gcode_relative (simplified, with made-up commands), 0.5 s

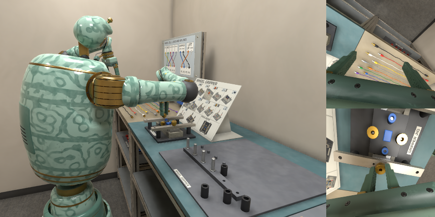R 506 -31 93, 0 0 -100, -100 -8 0, 22. L 379 299 273, 21 0 -98, -1 100 0, 110. Base. Camera -214 -864 388, 63 74 -24, 76 -65 0

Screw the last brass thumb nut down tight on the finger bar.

T1 G91 G1 X0.4 Y-0.6 Z0.8 A-0.2 B0.0 C-28.1 S0.3
